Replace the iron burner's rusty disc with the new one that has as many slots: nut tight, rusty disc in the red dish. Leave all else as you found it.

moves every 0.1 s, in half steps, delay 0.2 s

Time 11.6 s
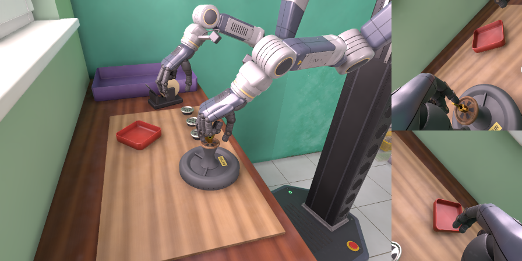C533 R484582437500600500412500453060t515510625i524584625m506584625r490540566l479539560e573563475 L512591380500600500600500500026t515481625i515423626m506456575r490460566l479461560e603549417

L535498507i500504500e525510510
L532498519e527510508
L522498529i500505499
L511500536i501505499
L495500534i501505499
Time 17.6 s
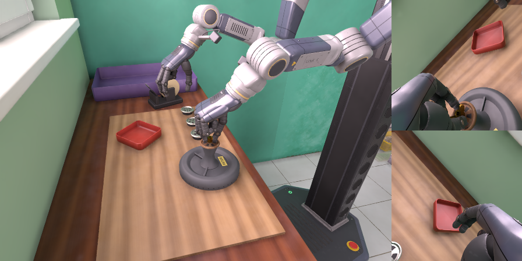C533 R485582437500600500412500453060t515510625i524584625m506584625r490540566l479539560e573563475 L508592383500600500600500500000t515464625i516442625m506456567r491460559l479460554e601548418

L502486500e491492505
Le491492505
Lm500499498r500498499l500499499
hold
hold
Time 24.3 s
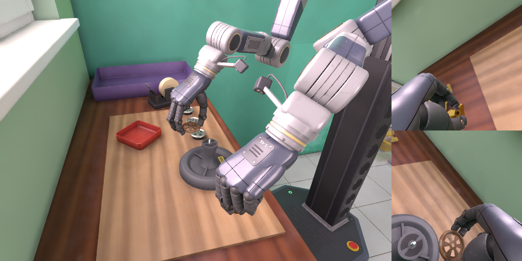C533 R491589395500600500414500450046t515514624i524576626m506575625r490542556l478542551e565559464 L516585321500600500592500539000t515463624i516442625m507455563r490457556l478458551e582539393

R423530560500520500500
R423532558500518500500
R423532558500518502500
R423532558500518502500
R427532556500518502500
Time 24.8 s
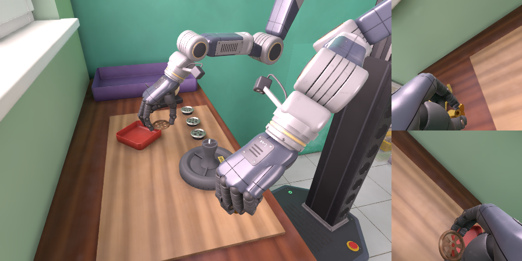C533 R469598411500600500406500466046t515514624i524576626m506575625r490543556l478542551e558556464 L516585321500600500592500539000t515463624i516442625m507455563r490457556l478458551e582539393

R439526546500516502500
R457518534500514502500
R477508521502510500500
R493502507
hold
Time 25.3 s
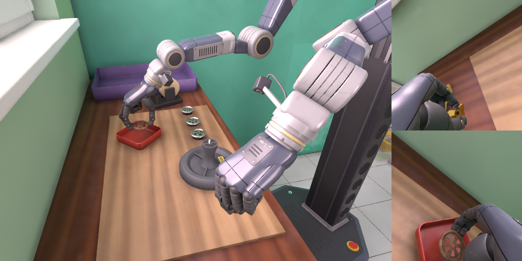C533 R454604422500600500402500479046t515514624i524576626m506575625r490543556l478542551e550551464 L516585321500600500592500539000t515463624i516442625m507455563r490457556l478458551e582539393

R504498499500500502500
hold
R502498500
R502506500
R502520500
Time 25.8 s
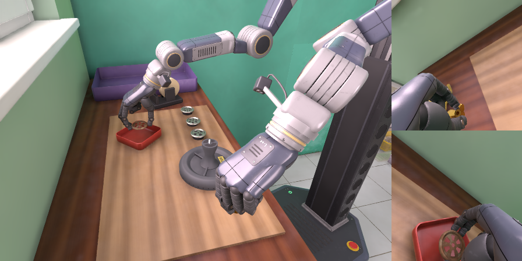C533 R454605422500600500402500480046t515514624i524576626m506575625r490543556l478542551e550551464 L516585321500600500592500539000t515463624i516442625m507455563r490457556l478458551e582539393

R502534500
R502538500
R502532500
R502522500
R504514501
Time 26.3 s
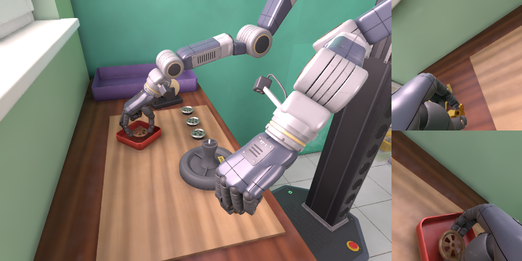C533 R454613422500600500402500479046t515514624i524576626m506575625r490543556l478542551e549551463 L516585321500600500592500539000t515463624i516442625m507455563r490457556l478458551e582539393

hold
hold
hold
Rt500507499i500496499m500497499
Rt500502500i500499500m500499500
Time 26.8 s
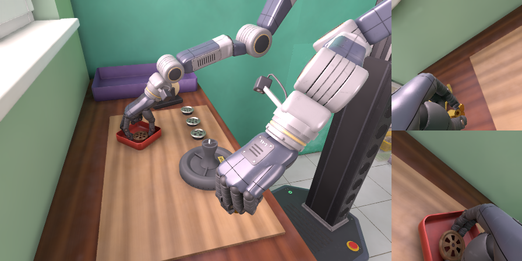C533 R454615422499600500402499479046t515514624i524576626m506575625r490543556l478542551e549550463 L516585321500600500592500539000t515463624i516442625m507455563r490457556l478458551e582539393

Rt500499500i500501500m500501500
Rt500498500i500502500m500502500
Rt500497500i500504500m500504500
Rt500497500i500504500
Rm500503500
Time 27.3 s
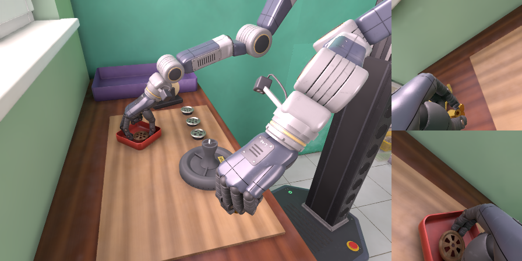C533 R454615422500600500402500479051t515512624i524578625m506577625r490543556l478542551e549550463 L516585321500600500592500539000t515463624i516442625m507455563r490457556l478458551e582539393

Rt500497500i500502500m500502500
R504498503i500502500m500502500
R504484503
R502466502t501500500
R506448503500498500500t500502500i500501500m500501500r500498504l500499501
R515442508500496500500t500503500r500499503l501497503
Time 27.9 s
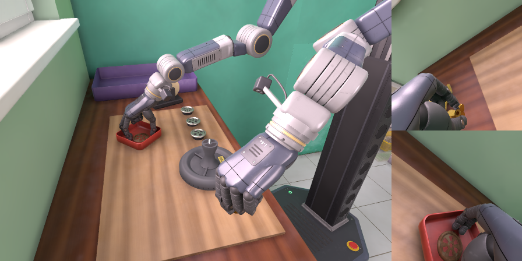C533 R454613422500600500402500479057t515509624i524581625m506581625r490543556l478542551e549551463 L516585321500600500592500539000t515463624i516442625m507455563r490457556l478458551e582539393

R543452522500494500500r500498507l500498505
R572470536500490500500r500499505l500499503
R589492545500488500500r500500504l500500502
R592506548500488500500r500500502l501500502
R594512548500488498500r500500502
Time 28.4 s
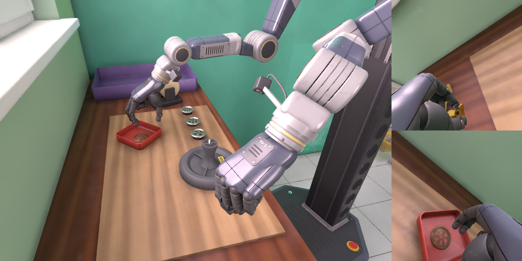C533 R464602428499600500404499474055t515512624i524582625m506582625r490541563l478539556e563560470 L516585321500600500592500539000t515463624i516442625m507455563r490457556l478458551e582539393

R594514548500486498500l500500502
R590514547500486500500r500499501l500500502
R583512544500488500500
R564508533500490498500r500500501
R543506522500492498500
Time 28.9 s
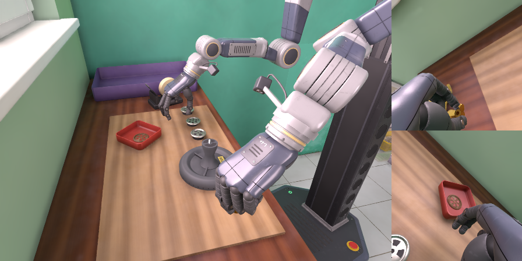C533 R489605440499600500407499462055t515512624i524582625m506582625r490540566l479539559e587566480 L516585321500600500592500539000t515463624i516442625m507455563r490457556l478458551e582539393

R523504511
hold
hold
hold
R502516500t500498500i500502500m500503500
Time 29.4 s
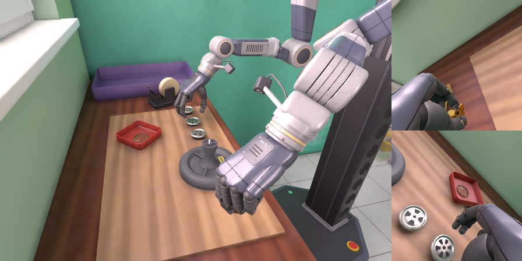C533 R497606444500600500409500458055t515512624i524582625m506582625r490540566l479539559e593566481 L516585321500600500592500539000t515463624i516442625m507455563r490457556l478458551e582539393

R500534498
R500538498t500498500
R502528500
R502514500
R502504500
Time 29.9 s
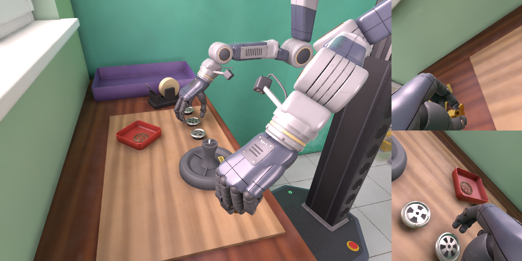C533 R496613444500600500409500458059t515510624i524584625m506584625r490540566l479539559e593566481 L516585321500600500592500539000t515463624i516442625m507455563r490457556l478458551e582539393

hold
hold
Rt500506500i500495500m500492500
Rm500490500
Ri500495500m500495500
Rt500504500i500495500m500496500
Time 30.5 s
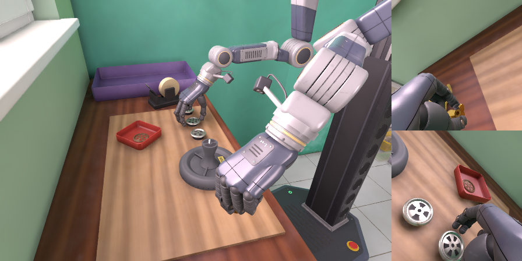C533 R497614444500600500409500458050t515514624i524580625m506578625r490540566l479539559e593566481 L516585321500600500592500539000t515463624i516442625m507455563r490457556l478458551e582539393

Rt500504500i500495500
Rt500502500i500499500m500499500
Rt501507499i499498499m500498499r500500498l500500498
Rt501509499r500500497l501500497
Rt501509499i499495500m500496499r500500497
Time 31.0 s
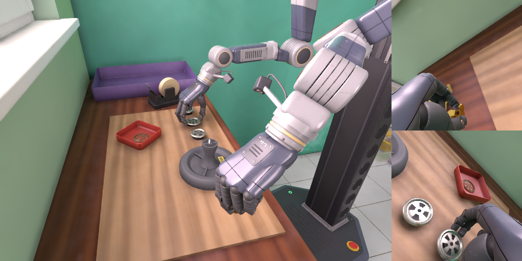C533 R497614444500600500409500458046t515515624i524578625m506575625r490540566l479539559e593566481 L516585321500600500592500539000t515463624i516442625m507455563r490457556l478458551e582539393

Rr500500497l501501497
Rm500495499r500500497
Rt500508499r500500497l500500498
Rr500500497l500500498
R502492500
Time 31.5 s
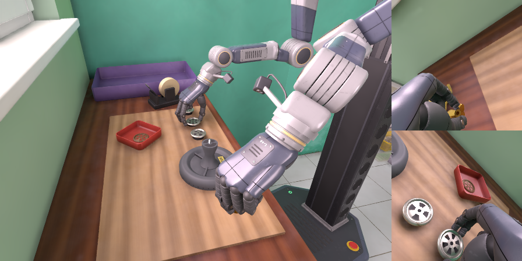C533 R497614444500600500409500458045t515516624i523578626m506575625r490540561l479540555e593566481 L516585321500600500592500539000t515463624i516442625m507455563r490457556l478458551e582539393

R502478500500498500500i500495499r500501497l500501498
R504458488500494500500
R504440470500492500500
R508438445500492500500r499501499l500501499
R509446421500490500500
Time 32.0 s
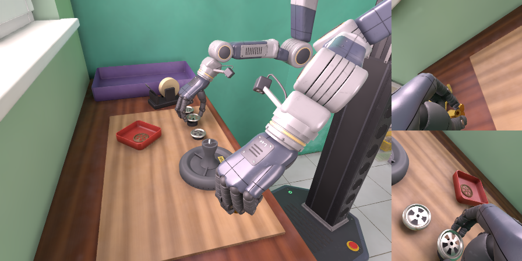C533 R497606441500600500411500455045t515516624i524577625m506575625r491541557l479541552e592566481 L516585321500600500592500539000t515463624i516442625m507455563r490457556l478458551e582539393

R511454407500488500500
R512458401500488500500m500497500r500501499
R512462401500488500500
R512464399498488500500
R512470399498490500500
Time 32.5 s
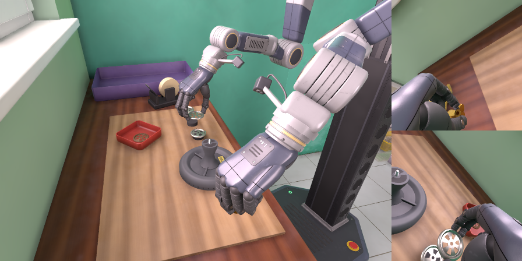C533 R499594416500600500416500446045t515516624i524577625m506575625r490542556l478542551e580565476 L516585321500600500592500539000t515463624i516442625m507455563r490457556l478458551e582539393

R514480401500490500500
R510488415500490500500
R509496437500490500500
R505498464
R504498486498498502500
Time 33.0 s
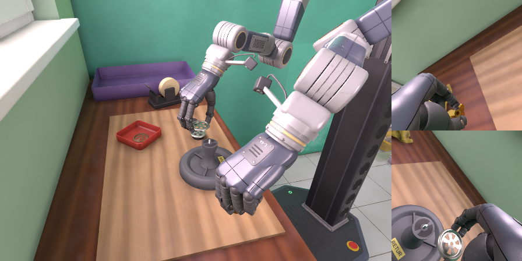C533 R502589392500600501422501438045t515516624i524577625m506575625r490543556l478542551e569561467 L516585320500600500592500539000t515463624i516442625m507455563r490457556l478458551e582539393

R502498498
hold
hold
R509500491
R519502479
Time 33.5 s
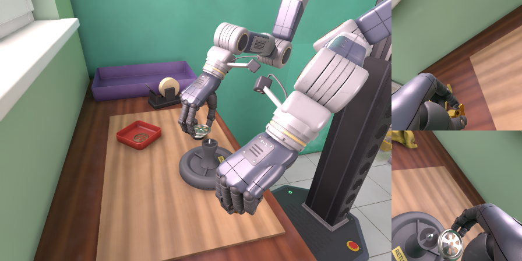C533 R502589390500600500422500437045t515516624i524577625m506575625r490543556l478542551e568561466 L516585321500600500592500539000t515463624i516442625m507455563r490457556l478458551e582539393

R526502471
R528504472
R521508483
R509510493
hold
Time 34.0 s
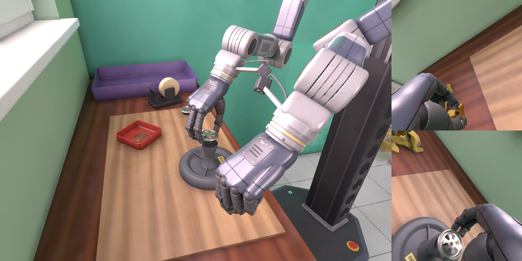C533 R507591384499600500422500437045t515516624i524577625m506575625r490543556l478542551e569561464 L516585320500600500592500539000t515463624i516442625m507455563r490457556l478458551e582539393

hold
hold
R502500502
R502502502
R502504500
R502504500
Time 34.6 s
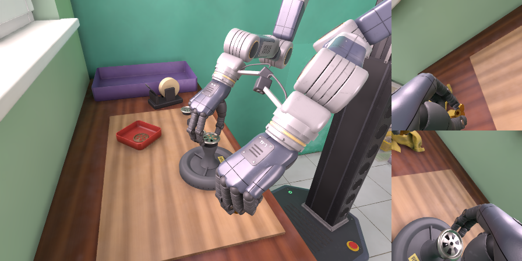C533 R507592384500600500422499437045t515516624i524577625m506575625r490543556l478542551e569561465 L516585321500600500592500539000t515463624i516442625m507455563r490457556l478458551e582539393

R502504500
R502504502
R502502502
hold
hold
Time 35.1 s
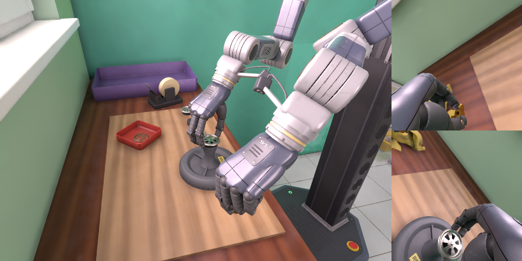C533 R507593384500600500422500437045t515516624i524577625m506575625r490543556l478542551e569561465 L516585321500600500592500539000t515463624i516442625m507455563r490457556l478458551e582539393

R502506500
R502514500t502509499
hold
R502502502
hold
hold
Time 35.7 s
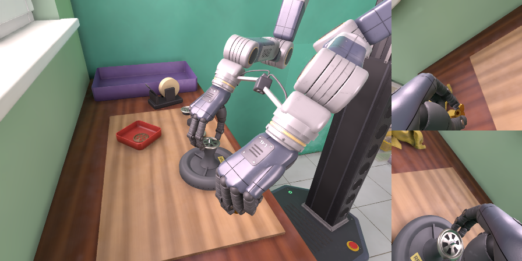C533 R508595384500600500422500437045t516516624i524577625m506575625r490543556l478542551e570561465 L516585321500600500592500539000t515463624i516442625m507455563r490457556l478458551e582539393

Rt500506500i499496500m500497499
Rt500502500i500499500m500499500
Rt500499500i500501500m500501500
Rt500498500i500502500m500502500
Rt500497500i500503500m500504500
Rt500496500i500504500m500505500
Rm500506500r500500503l500499501
Rr500499504l500498505
Rr500498507l500499504
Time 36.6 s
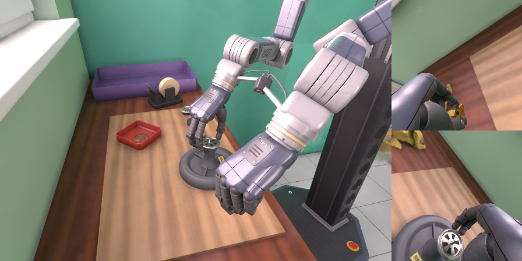C533 R507595384500600500422500437056t516511624i524582625m506581625r490542557l478541551e570561465 L516585321500600500592500539000t515463624i516442625m507455563r490457556l478458551e582539393

Rl500499503
R502496500r500501503l500500502
R502484500r500500502
R501468504t499500500r500500502l501500502 L503498505
R496456516500502500500 L501498518
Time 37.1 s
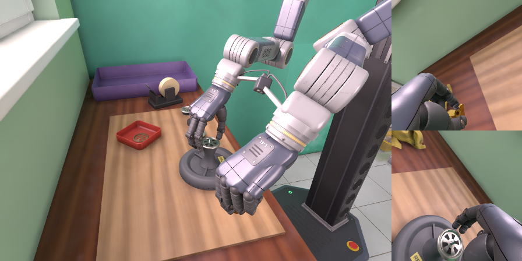C533 R508594384500600500422500437057t516510624i524583625m506583625r490541564l478540557e570561465 L516585321500600500592500539000t515463624i516442625m507455563r490457556l478458551e582539393

R490452531500504500500r500499501l500500502 L499500538
R478464557500506500500l500500502 L497500566
R468482584500508500500 L493502588
R464490596500508500500 L492502600500502500500e530512561
R464492596500508500500 L493502604e532508561
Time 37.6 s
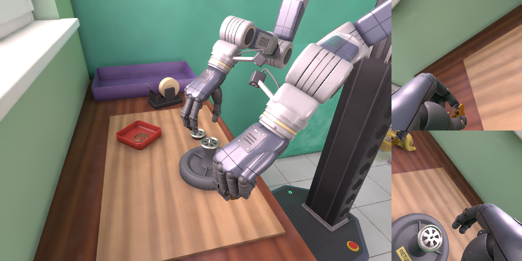C533 R503585395499600500419499441058t515510624i524583625m506583625r490540566l478540559e570562468 L515586333500600500592500539000t515463624i516442625m507455563r490457556l478458551e587542402

R464492594500508500500 L493502604e534508557
R464492594502508500500 L493504602e537508552
R464492594502508500500 L493502602e536506548
R465492592500508500500 L491502602e534504543
R465492588500508500500 L490508600502502500500e529500536
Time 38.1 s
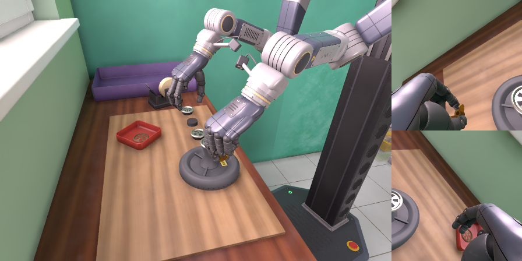C533 R492583421499600500415499447058t515510624i524583625m506583625r490540566l478540560e574564474 L512586362500600500592501538000t515463624i516442625m507455563r490457556l478458551e597545418

R468494582500508500500 L487512591e522496529
R477494563500508500500 L486514567
R486496542502506500500 L488512543
R493496519 L495508520
hold
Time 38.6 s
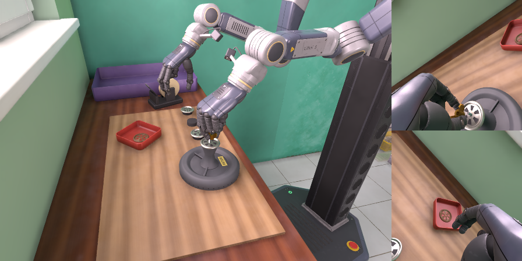C533 R485582441500600500412499453058t515510624i524583625m506583625r490540566l478540560e573564476 L508590383500600500593500537000t515463624i516442625m507455563r490457556l478458551e603544425

R502498498500500500500
hold
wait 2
R504498499 L502498498
R505498497 L503498496
hold
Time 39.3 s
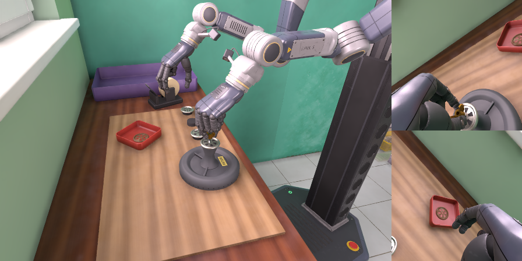C533 R484581442500600500412500453058t515510624i524583625m506583625r490540566l478540560e573564476 L508590383500600500593500537000t515463624i516442625m507455563r490457556l478458551e603545425

hold
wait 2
L504500501
L504502501
L504504499
L504506499
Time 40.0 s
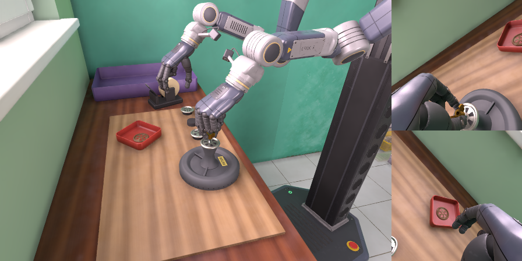C533 R484581441500600500412500453058t515510624i524583625m506583625r490540566l478540560e573564476 L508590383500600500593500537000t515463624i516442625m507455563r490457556l478458551e604545425

L502506498
L502506500
L502506500
hold
hold
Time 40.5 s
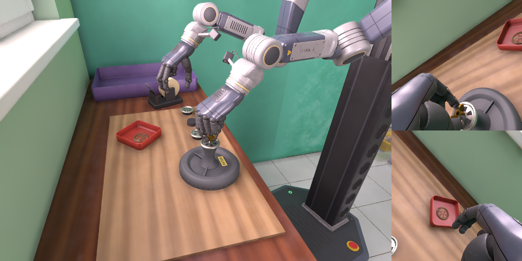C533 R484581441500600500412500453058t515510624i524583625m506583625r490540566l478540560e573564476 L508592383500600500593500537000t515463624i516442625m507455563r490457556l478458551e604545424

L504498501
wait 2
Lt500493498i501507498
Lt500501500i500501500
Lt500502500i500499500
Lt500503500i500498500
Lt500503500i500497500
L502500498t500509500i499492500m500500502r500501502l500501501
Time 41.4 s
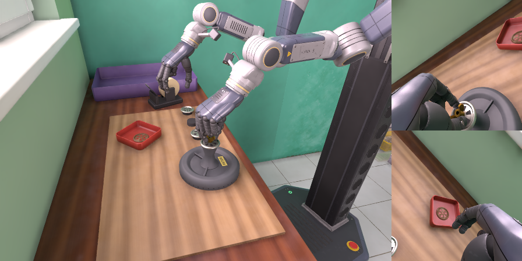C533 R484581441500600500412500453058t515510624i524583625m506583625r490540566l478540560e573564476 L509592383500600500593500537003t515465624i516439625m507455563r490457556l478458551e604545424

Lt500518500i499487500m500499504r500504503l501503503
Lt500518500m500501504r500502506l501502505
Lt500514500i500491500m500502507r500501504
Lt500502500m500502507r500500503l500500502
Lt500497500i501500500r500500502l500500503
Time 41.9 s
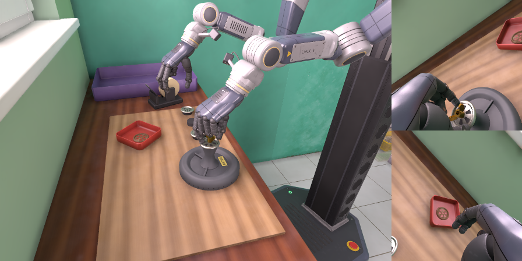C533 R484581441500600500412500453058t515510624i524583625m506583625r490540566l478540560e573564476 L509593383500600500593500537027t515482624i515426625m507455567r490460560l479461555e604545424

Li500502500m500500503r500500502l500500504
L506494501r500500502l500500503
L512486504r500500502
L515486510500508500500r500500502
L512492516498520500500
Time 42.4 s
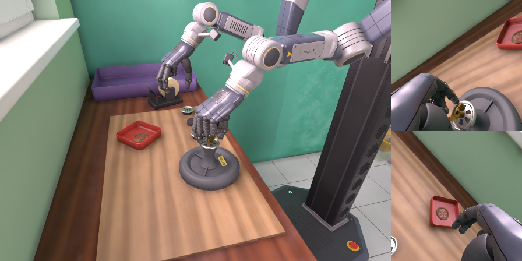C533 R484581441500600500412500453058t515510624i524583625m506583625r490540566l478540560e573564476 L509592383500600500593500537025t515481624i515425625m507457574r490460564l478461559e605546425

L513498520500530500500
L520498519500532500500
L527498512500532500500e513514492
L532500503500534500500
L535500493502526500500i501503500
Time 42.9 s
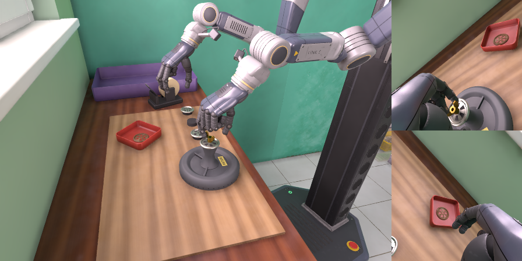C533 R484582441500600500412500453058t515510624i524583625m506583625r490540566l478540560e573564476 L513591388500600499599500516026t515481624i514423625m507457574r490460565l478461559e609549423

L535498483502514500500i501504500
L526498473500506500500i501505500
L515500466
L501500464
L488500468i499502499
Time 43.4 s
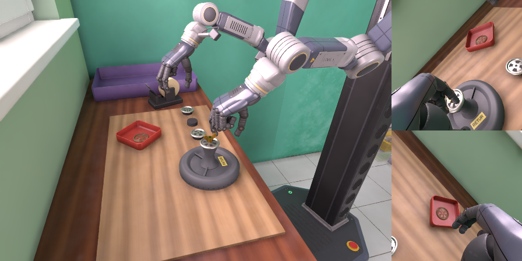C533 R484581441500600500412500453058t515510624i524583625m506583625r490540566l478540560e573564476 L520591384500600500600500499025t515481624i516426626m507457574r490460565l478461559e612553419

L477500477
L472500486i498498500
L470500498i498496500
L472500510i499495501e475482507
L479500523i499495501
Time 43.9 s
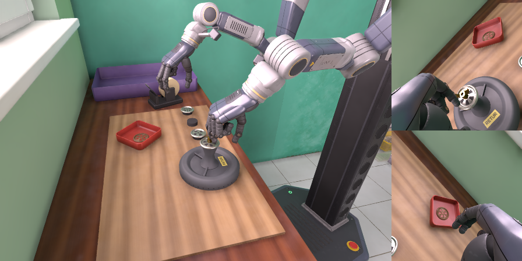C533 R485581441500600500412500453058t515510624i524583625m506583625r490540566l478540560e573564476 L515591378500600500600500499023t515481624i515430625m507457574r490460565l478461559e604550417

L489500533i500496501
L501498535
L514498532
L523498523
L530498514i501502499
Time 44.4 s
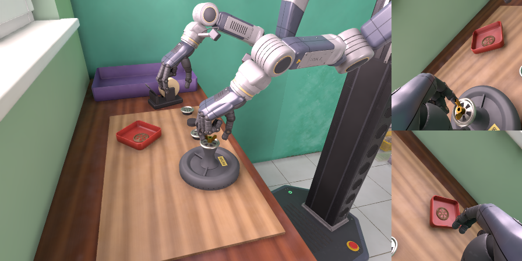C533 R484581441500600500412500453058t515510624i524583625m506583625r490540566l478540560e573564476 L511591385500600500600500500026t515481624i514423626m507457574r490460565l478461559e605549420

L534500503i501503499
L535500493i501504499
L531500480i501505500
L522498471i501505500
L509498465i500505500
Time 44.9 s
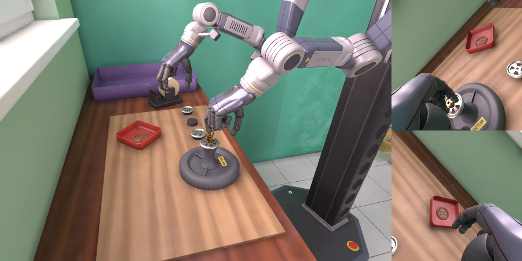C533 R484581441500600500412500453058t515510624i524583625m506583625r490540566l478540560e573564476 L518591386500600500600500500026t515481624i515422625m507457574r490460565l478461559e612553420

L495500465e473490494
L482500471
L475500480
L471500492i499498500
L469500504i499496500
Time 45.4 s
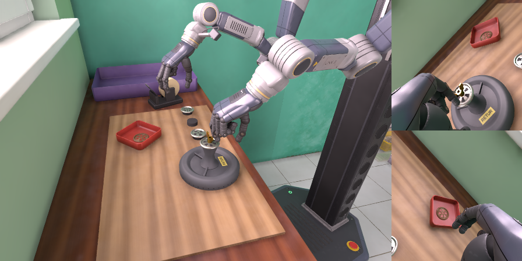C533 R485581441500600500412500453058t515510624i524583625m506583625r490540566l478540560e573564476 L517591379500600500600500499023t515481624i516430625m507457574r490460565l478461559e606551417

L473500516i499495500
L484500528i499495500
R504498501 L495498534
L507498535
L518498529i501499501
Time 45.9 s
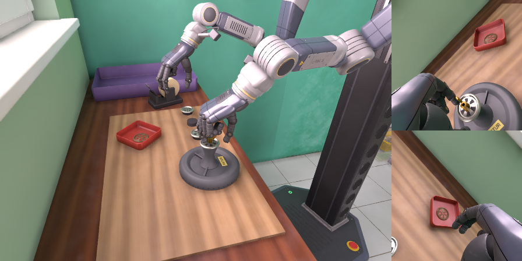C533 R484582441500600500412500453058t515510624i524583625m506583625r490540566l478540560e573564476 L511591382500600500600500500025t515481624i514425625m507457574r490460565l478461559e603549418

L525498522
L531500508e523508507
L535500499i501504500
L534500487
L530500476i500506499
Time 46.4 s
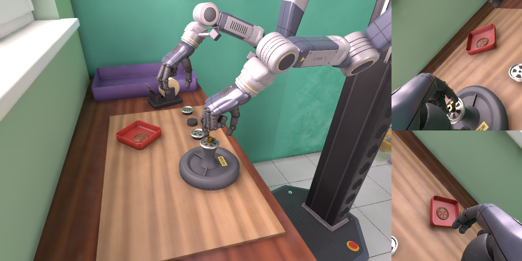C533 R484581441500600500412500453058t515510624i524583625m506583625r490540566l478540560e573564476 L516591387500600500600500500027t515481624i515421626m507457574r490460565l478461559e610551421

L517500468
L501498462i500504499
L489498466
L477500475
L471500488
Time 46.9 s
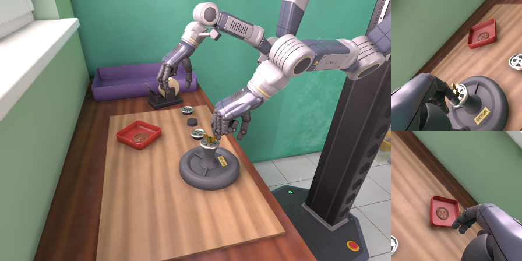C533 R485581441500600500412500453058t515510624i524583625m506583625r490540566l478540560e573564476 L520591381500600500600500499023t515481624i516428625m507457574r490460565l478461559e609552418

L470500498i499497501
L472500510i499496501
L479500521i499495501
L488500531i499496500e496490514
L499498536i499497500
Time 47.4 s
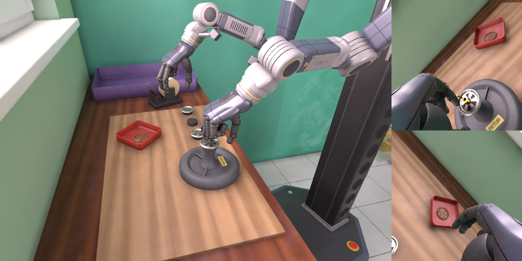C533 R484581441500600500412500453058t515510624i524583625m506583625r490540566l478540560e573564476 L512591379500600500600500500024t515481624i515428625m507457574r490460565l478461559e603549417

L512498532i500498500
L523498523
L530498514i501501500
L536500505i501503500
L535500493i501504500
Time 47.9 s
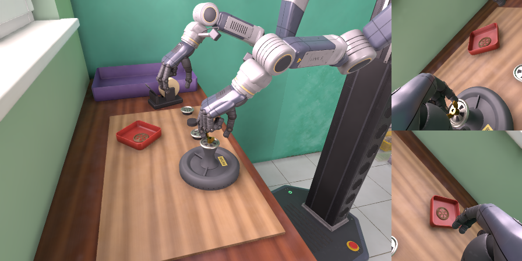C533 R484581441500600500412500453058t515510624i524583625m506583625r490540566l478540560e573564476 L513591387500600500600500500027t515481624i514422626m507457574r490460565l478461559e608550420

L531500480i501505500
L522498473i501506499
L509500465
L499500467i500503499
L493498477i499502500
